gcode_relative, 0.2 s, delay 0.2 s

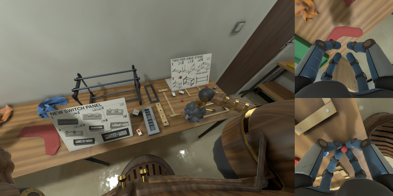R 388 -429 819, 0 0 -100, -34 94 0, 21, tips 0 -20 179, 21 0 179, 0 21 179, -20 0 179. L 455 950 1149, 0 0 -100, 0 -100 0, 30, tips 0 25 179, 25 0 179, 0 -25 179, -25 0 179. Base. Head -13 51. Camera 108 -16 1531, 61 -14 -78, -23 -97 0

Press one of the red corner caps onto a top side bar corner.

T1 G91 G1 X0.0 Y0.0 Z0.0 A0.0 B0.0 C0.0 S3.1
T1 M100 (thumb) 0.0 7.0 -4.7
T1 M100 (index) -11.2 0.0 -6.8
T1 M100 (middle) 0.1 -10.7 -6.9
T1 M100 (ring) 10.4 0.0 -8.0
T2 G91 G1 X0.0 Y0.0 Z0.0 A0.0 B0.0 C0.0 S29.9
